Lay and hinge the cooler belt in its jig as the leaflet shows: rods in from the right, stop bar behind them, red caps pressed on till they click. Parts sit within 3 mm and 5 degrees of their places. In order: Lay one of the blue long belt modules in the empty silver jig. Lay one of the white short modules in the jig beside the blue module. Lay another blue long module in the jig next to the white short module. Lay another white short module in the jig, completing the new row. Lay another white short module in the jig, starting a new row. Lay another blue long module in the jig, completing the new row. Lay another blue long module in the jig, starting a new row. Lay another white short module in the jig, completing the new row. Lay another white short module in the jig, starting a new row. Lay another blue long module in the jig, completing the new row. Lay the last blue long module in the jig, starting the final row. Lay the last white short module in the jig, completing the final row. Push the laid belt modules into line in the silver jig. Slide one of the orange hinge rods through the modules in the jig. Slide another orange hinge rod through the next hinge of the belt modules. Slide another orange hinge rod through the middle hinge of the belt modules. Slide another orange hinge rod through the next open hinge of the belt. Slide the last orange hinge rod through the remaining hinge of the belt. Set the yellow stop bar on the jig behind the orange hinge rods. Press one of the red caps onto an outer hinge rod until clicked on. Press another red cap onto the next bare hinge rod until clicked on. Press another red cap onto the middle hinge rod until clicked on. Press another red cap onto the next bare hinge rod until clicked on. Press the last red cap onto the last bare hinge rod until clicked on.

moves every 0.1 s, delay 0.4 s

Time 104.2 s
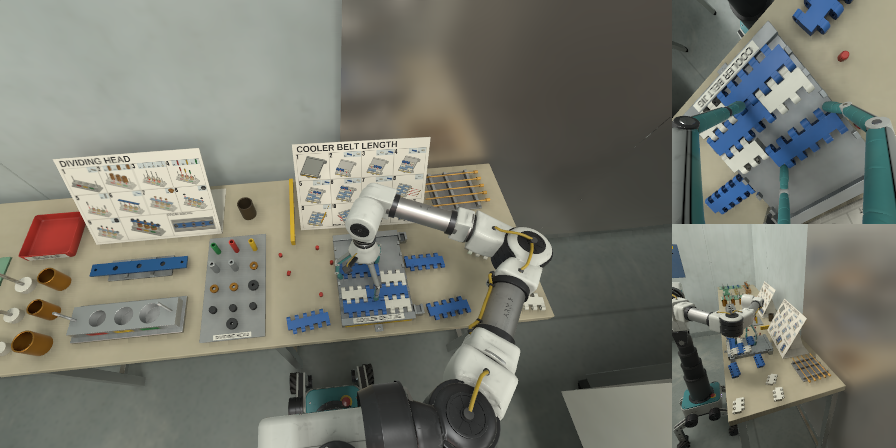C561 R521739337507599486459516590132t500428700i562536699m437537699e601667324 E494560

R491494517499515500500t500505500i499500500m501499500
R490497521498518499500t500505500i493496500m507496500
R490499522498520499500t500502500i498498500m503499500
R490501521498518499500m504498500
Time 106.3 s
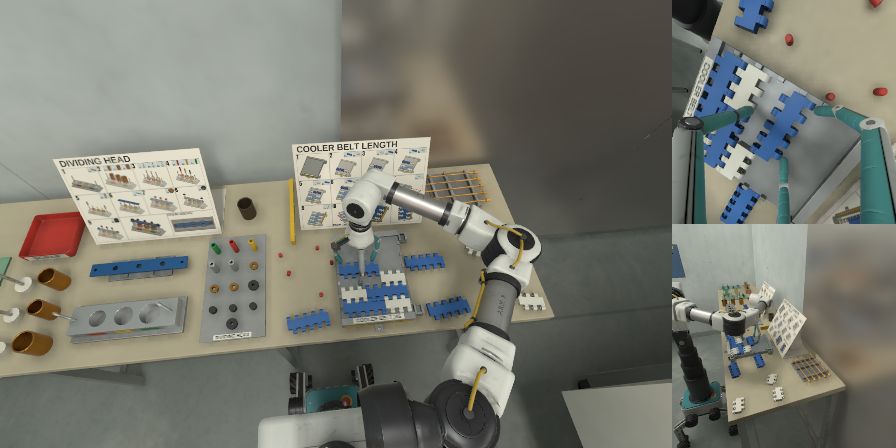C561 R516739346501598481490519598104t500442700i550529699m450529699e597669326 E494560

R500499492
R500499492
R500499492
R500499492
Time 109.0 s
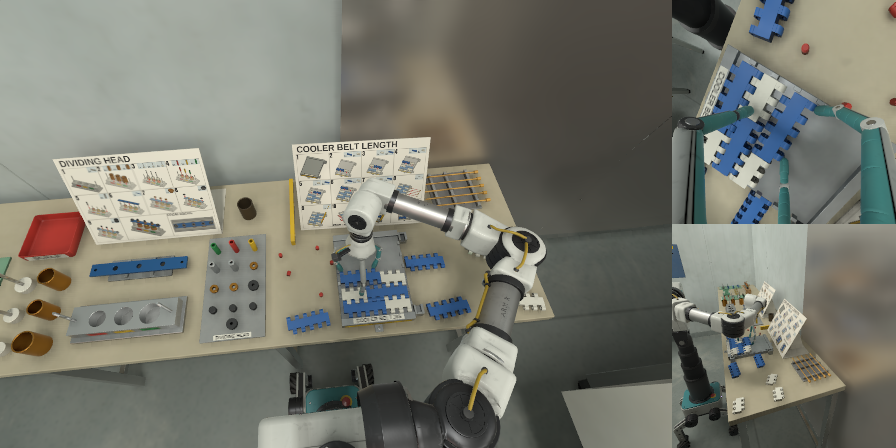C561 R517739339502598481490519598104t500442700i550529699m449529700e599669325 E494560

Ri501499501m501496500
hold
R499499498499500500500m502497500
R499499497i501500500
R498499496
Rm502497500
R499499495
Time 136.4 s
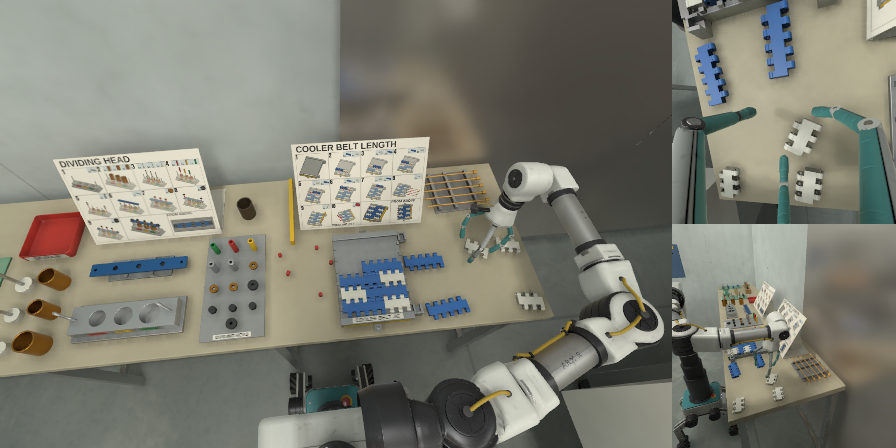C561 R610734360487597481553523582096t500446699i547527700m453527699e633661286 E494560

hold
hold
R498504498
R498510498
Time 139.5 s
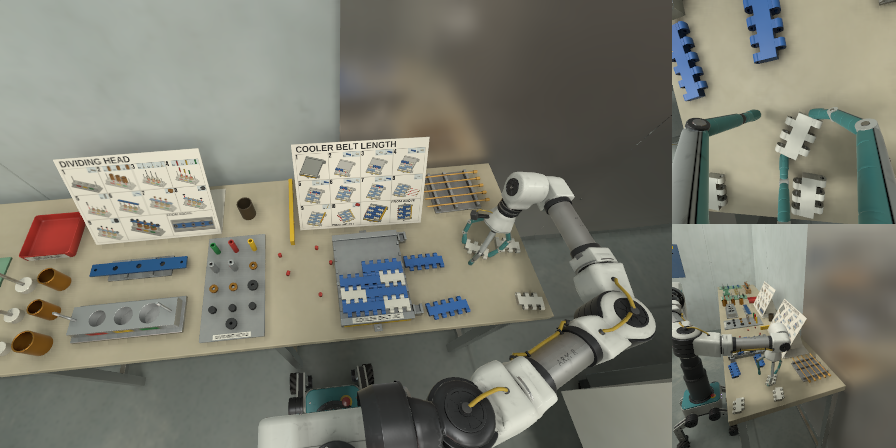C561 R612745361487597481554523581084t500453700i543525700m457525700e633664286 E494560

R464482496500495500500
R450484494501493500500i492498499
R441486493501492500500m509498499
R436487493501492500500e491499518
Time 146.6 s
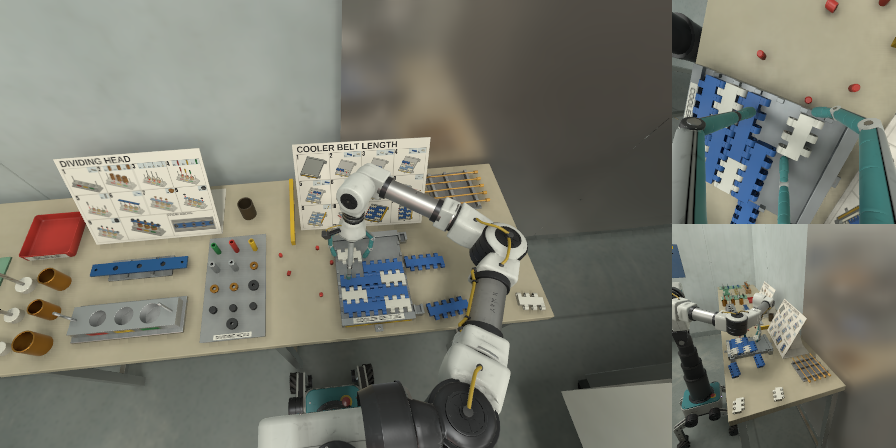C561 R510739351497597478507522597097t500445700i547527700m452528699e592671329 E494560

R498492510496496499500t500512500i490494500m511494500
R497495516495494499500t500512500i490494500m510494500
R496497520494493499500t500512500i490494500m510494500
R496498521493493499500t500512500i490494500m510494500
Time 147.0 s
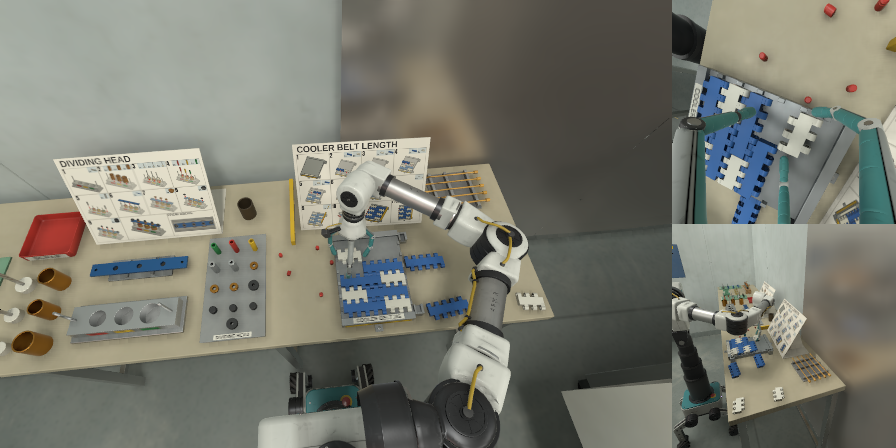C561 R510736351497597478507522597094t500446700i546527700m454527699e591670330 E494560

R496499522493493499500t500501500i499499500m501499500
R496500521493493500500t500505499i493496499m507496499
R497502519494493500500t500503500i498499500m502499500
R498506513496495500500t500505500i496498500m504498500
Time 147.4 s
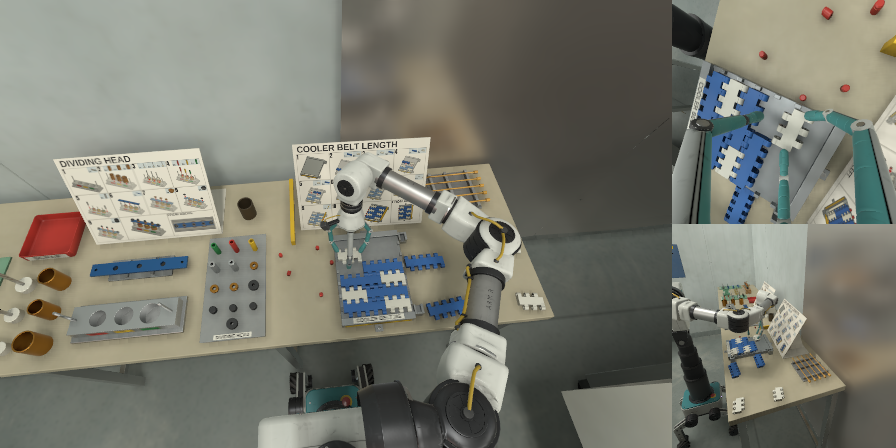C561 R509735357500596472500528596064t500462700i533519700m466519699e584669333 E494560

R499511507498497499500i498499500m502499500
R499512501t500506498i491495498m508495498
R499511499t500501500i499499500m501499500
Rt500505499i495497499m505497499
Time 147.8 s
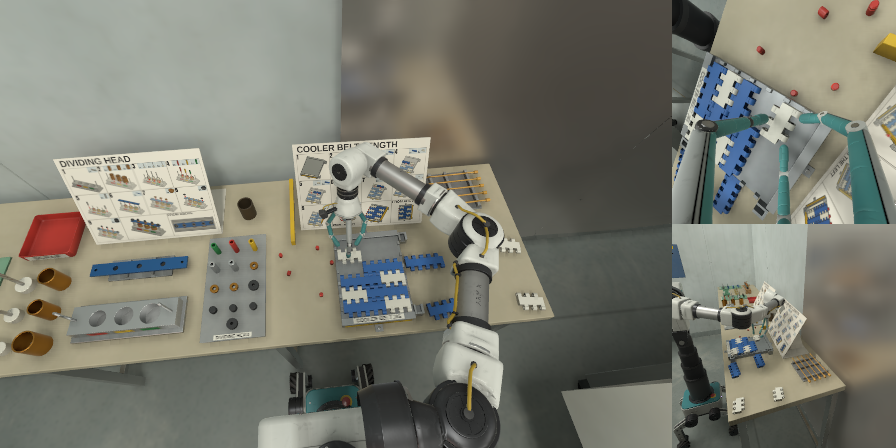C561 R508735363503593464493536593051t500469699i528516699m472516699e577669335 E494560

Rt500497501i504502501m497502501
hold
Rt500497501m497502501
hold
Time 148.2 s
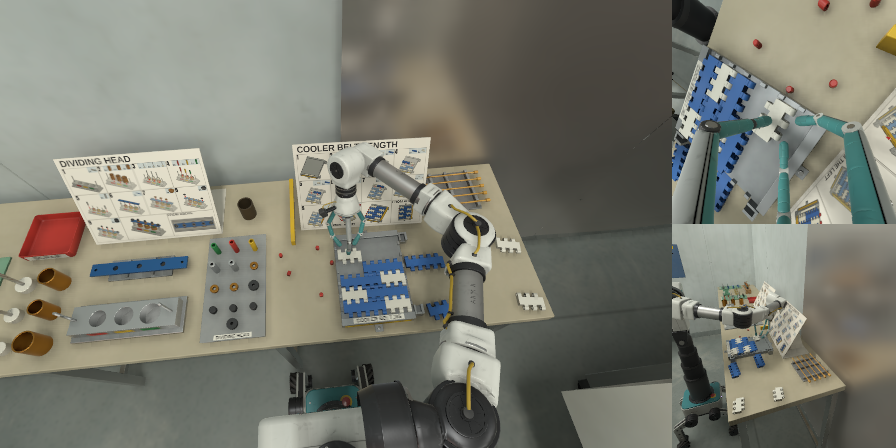C561 R508739364504593463492538592042t500472699i523513699m476513698e575671336 E494560

hold
R499499498
R499499496
R500499494
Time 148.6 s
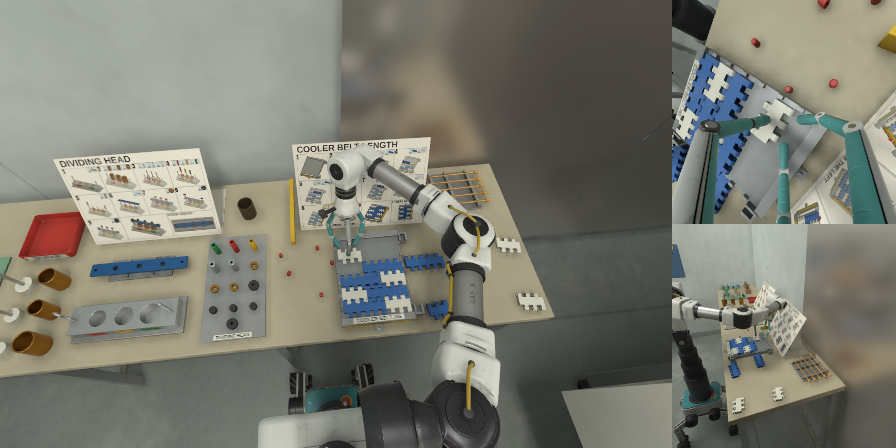C561 R508740364504593463492537592047t500470700i526515699m474515699e576671336 E494560

R500499493500499500500
R500499492
R500499491
R500499491
R500499491
R500499492
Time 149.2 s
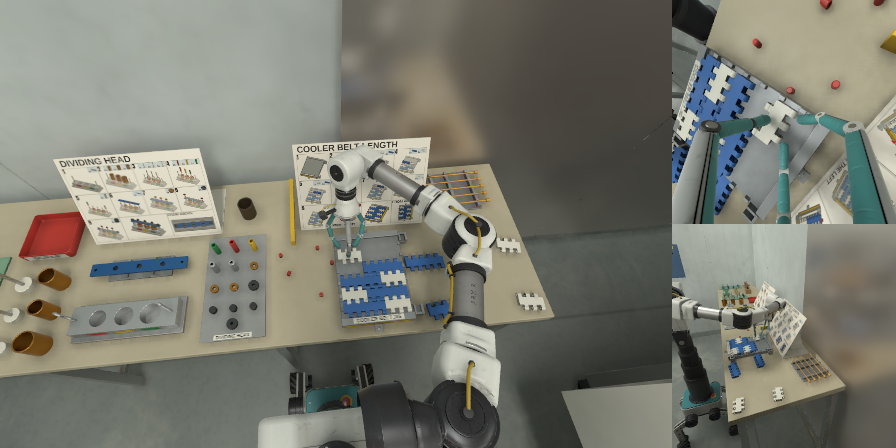C561 R509740363504593463491537592047t500470700i526515699m474515699e577671335 E494560

R500499492
R500498492500499500500
R500498491
R500499491
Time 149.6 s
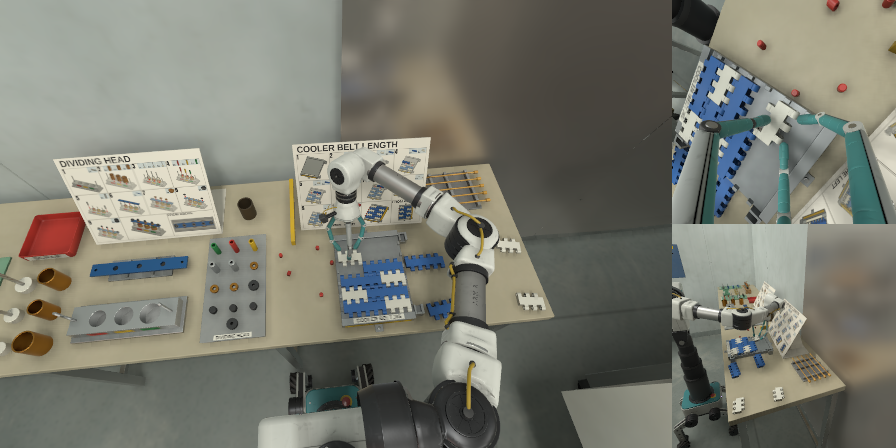C561 R509740360504593463491537592047t500470700i526515699m474515699e578672335 E494560

R500499491
R500499491
R500499492
R499499493
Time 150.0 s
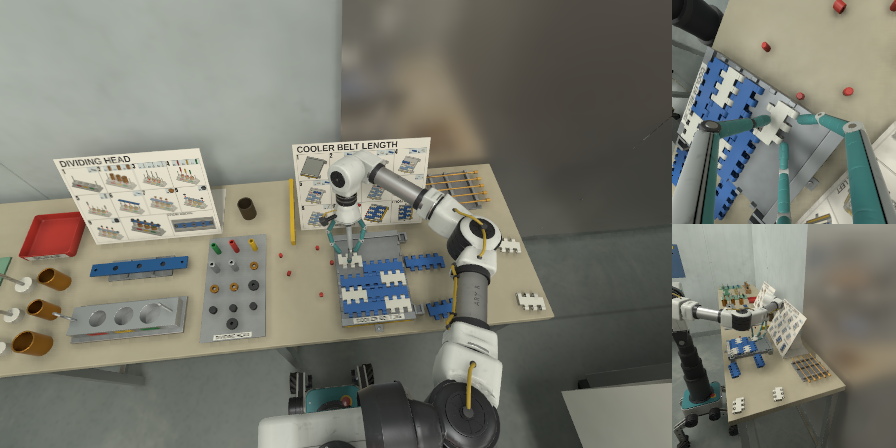C561 R509739358504593463490537592047t500470700i526515699m474515699e580672334 E494560

R499499493
R499499495500501500500
R500499495e504499499
R500499495e504498499
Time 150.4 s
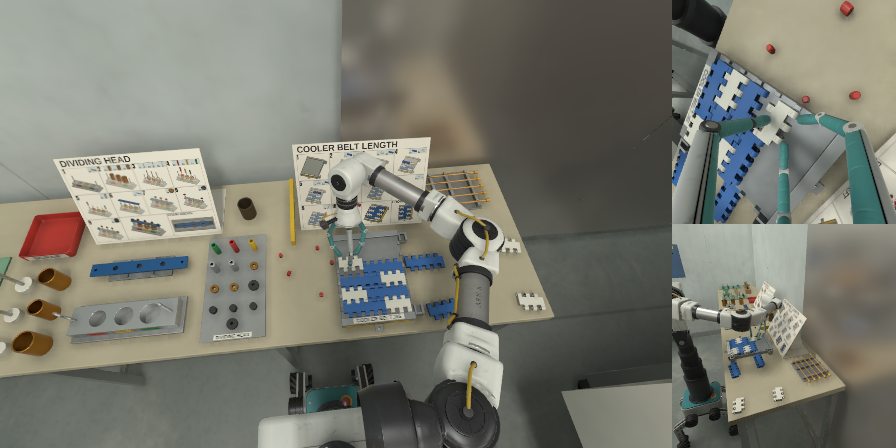C561 R509740355504593463490537592047t500470700i526515699m475515699e581672334 E494560

R500499494
R499498492
R500499491
R500499492
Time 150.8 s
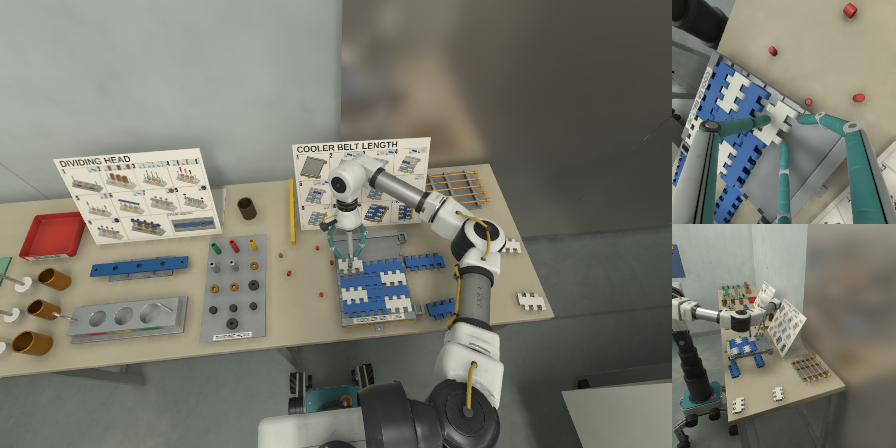C561 R509740354504593463490537592047t500470700i526515699m474515699e582672333 E494560

R500499493
R499499494
hold
hold
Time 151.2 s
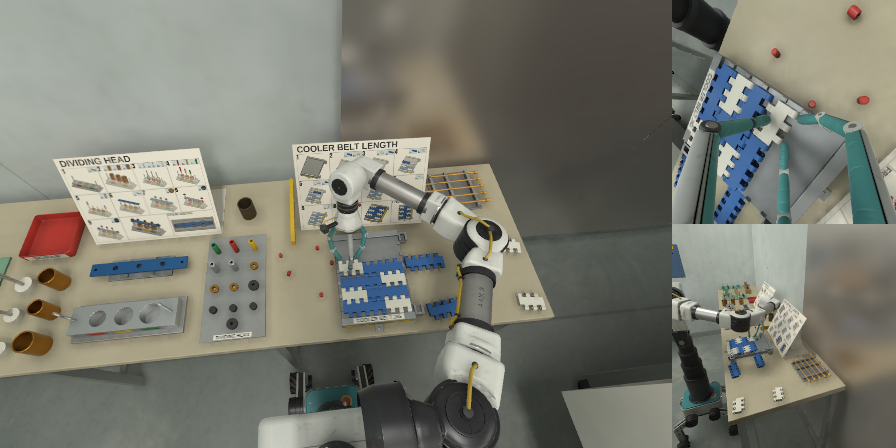C561 R510739352504593463491537592047t500470700i526515699m474515699e583672333 E494560

hold
hold
R499499500
R499498501
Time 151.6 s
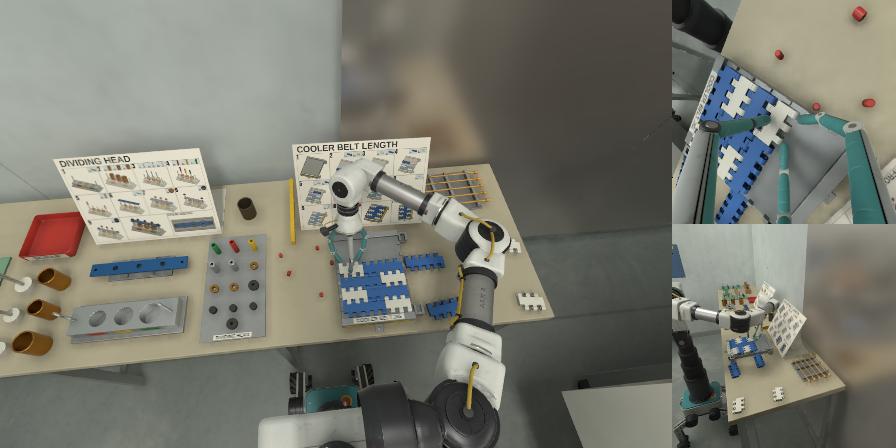C561 R510740350504593463491537592047t500470700i526515699m474515699e584672332 E494560

R499495502
R500491502500501500500
R505487502501505498500
R513484503502510496500t500497500i502502500m497501500
R526485505504519492500t500491500i507505500m493504500
R539487506506528489500t500486500i512507500m488507500
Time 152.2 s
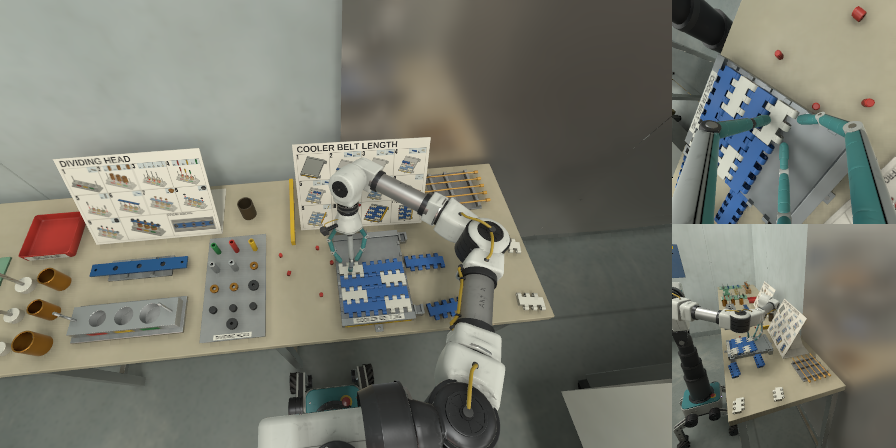C561 R510739351504593463491537592047t500470700i526515699m474515699e583672333 E494560

R552492507508537487500t500484500i515508500m486509500
R559495508509543485500t500483500i515509500m485509500
R563497508510546485500m489506500
R564497508510547486500
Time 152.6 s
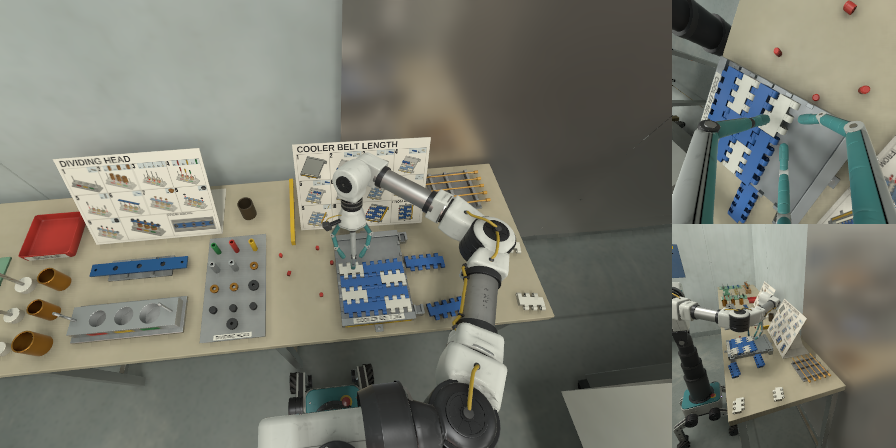C561 R515735352504593465505535594058t500464700i530518699m470517699e589668331 E494560

R564497508511547487500i502501500
R564497508511548488500
R563498509511548489500e539491464
R563498509510549490500e536489464
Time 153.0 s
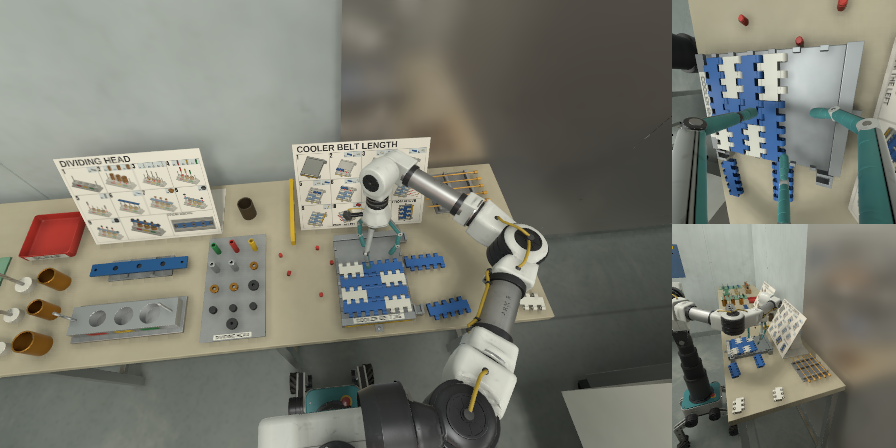C561 R534733356504596473554521582096t500445700i547527699m453527699e605665322 E494560

R564498508510549491500e534492462
R564498508511549492500e532495461
R564498508511549494500e530496460
R564498508511549495500
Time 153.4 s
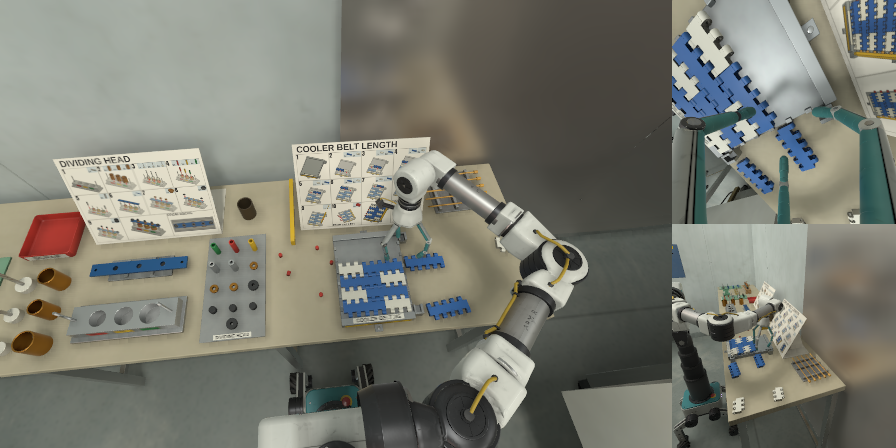C561 R556733360505598482591503542098t500445700i547528699m452527699e618662310 E494560

R564498509511549496500
R564498509511549497500
R564498508511549498500
R564498508511549499500
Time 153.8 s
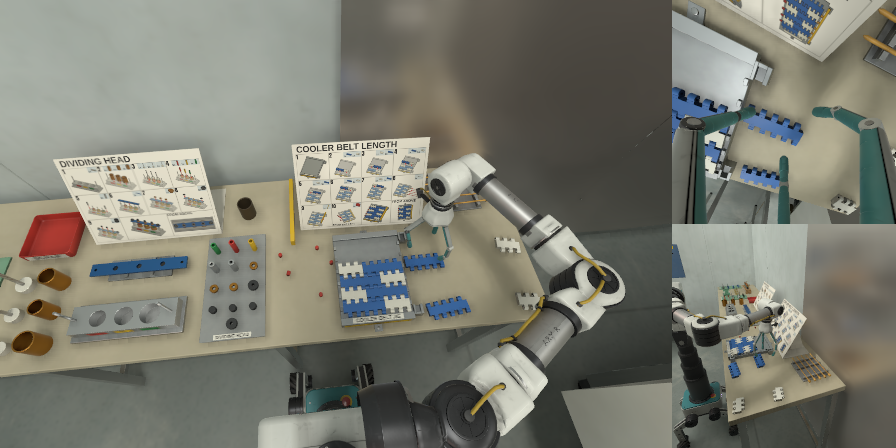C561 R577733364505599491599494487098t500445700i547528699m452527699e628660297 E494560

R564498508512549500500
R564498508512549501500
R564498508512549502500
R564498508512549504500
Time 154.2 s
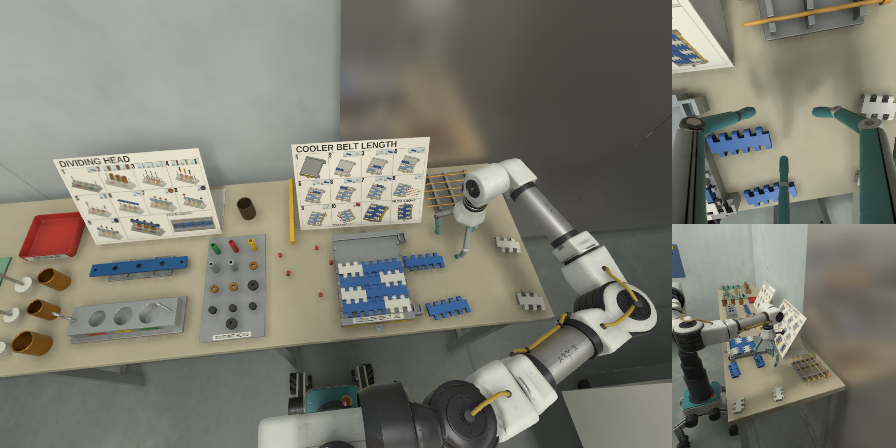C561 R598733368506600500576496435098t500445700i547528699m452527699e634659286 E494560

R563498509512548505500
R560499508512546506500
R551503506510539505500
R540506505508530505500
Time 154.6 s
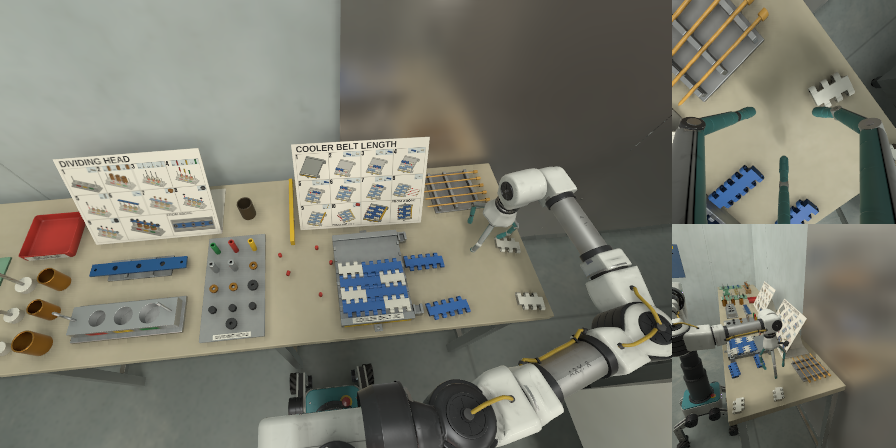C560 R620733372507599510529508404098t500445700i547528699m452527699e637658277 E494560

R525508503505519503500
R513507501503510501500
R504504500502504500500
hold
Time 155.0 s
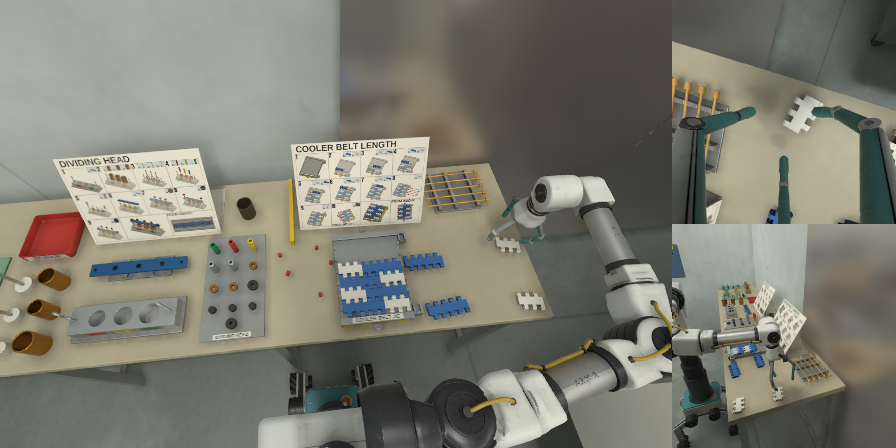C560 R639733375507598518478520404098t500445700i547528699m452527699e639658272 E494560

hold
hold
R498504499
R498510499
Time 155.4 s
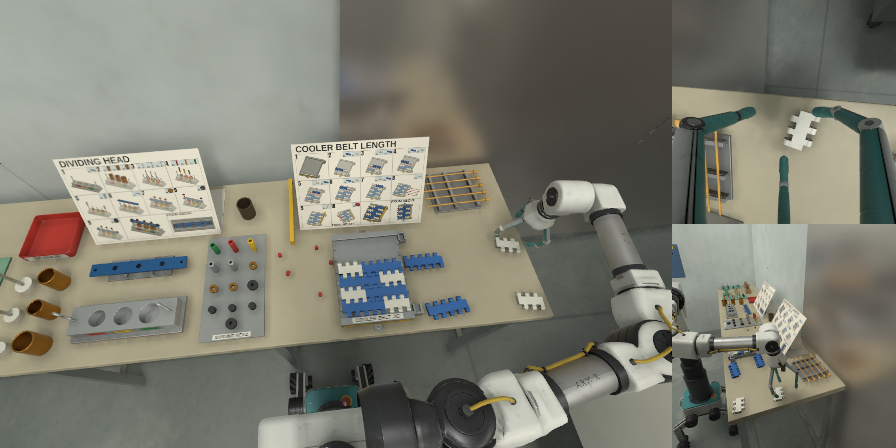C560 R644736376508597521466522409098t500445700i547528699m452527699e639658271 E494560

R497517499
R498520499500501500500
R498518499
R499513499
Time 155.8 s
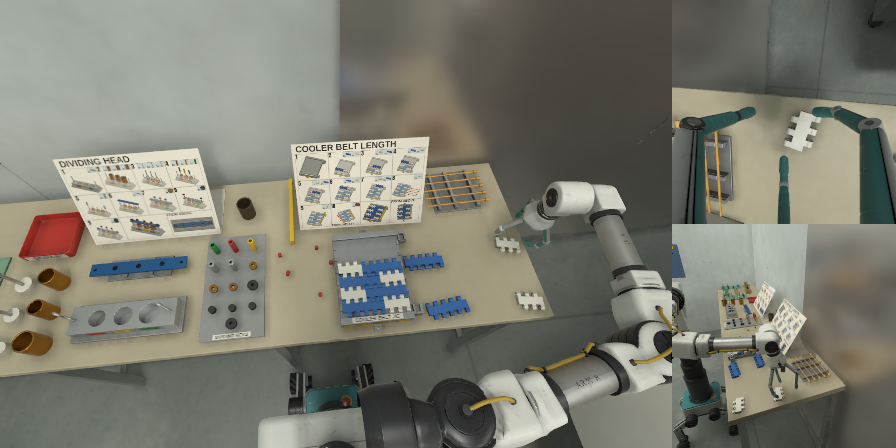C560 R644737376508597521466523409098t500445700i547528699m452527699e639659271 E494560

R499507499
hold
hold
Rt500503500i498498500m503499500
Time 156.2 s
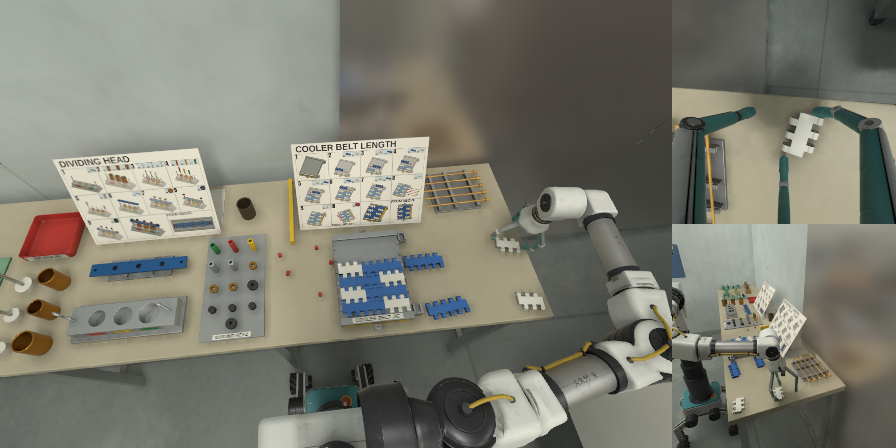C560 R644743376508597521465522409098t500445700i547528699m452527699e639660272 E494560

Rt500505500i496497500m505498500
Rt500505500
Rt500505500i495498500m504497500
Ri495497500m505497500
Rt500506499i491495499m509495499
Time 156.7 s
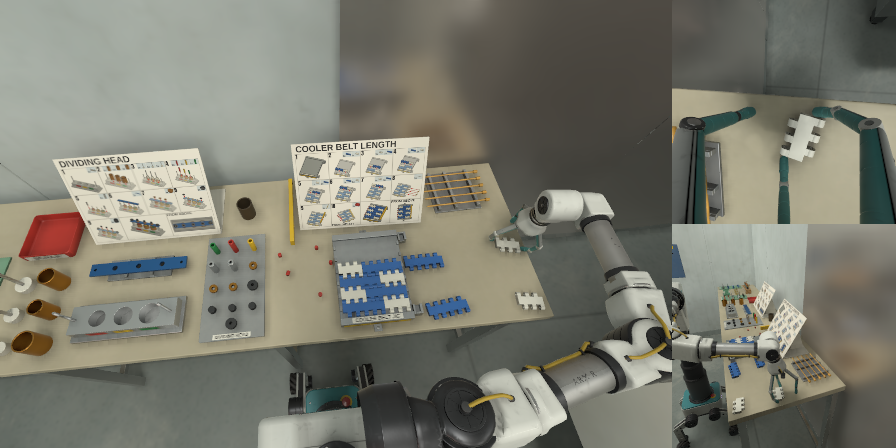C560 R644745376508597521465523409095t500446700i547527699m453527699e638660272 E494560

hold
Rt500499500i498500500m502500500
Ri497502501
hold
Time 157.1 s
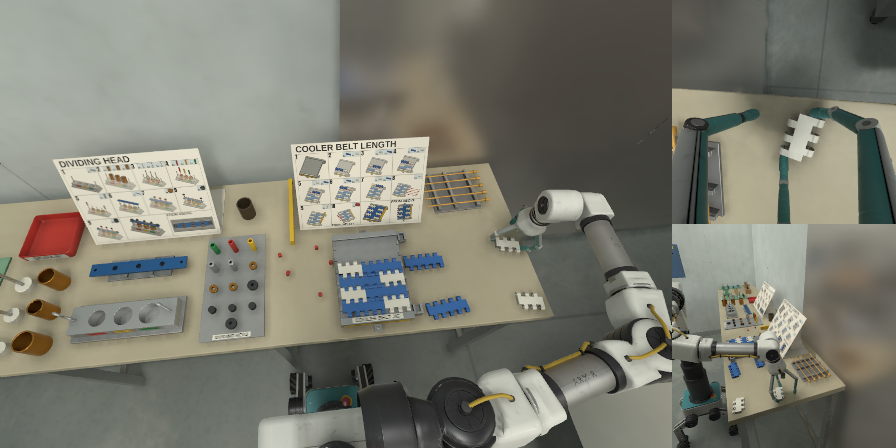C560 R644745376508597521465523409086t500452700i544524700m457524700e638660272 E494560

Ri496501500m503501500
Rm504501500
Ri495500499
R498497498i495499499m505500500
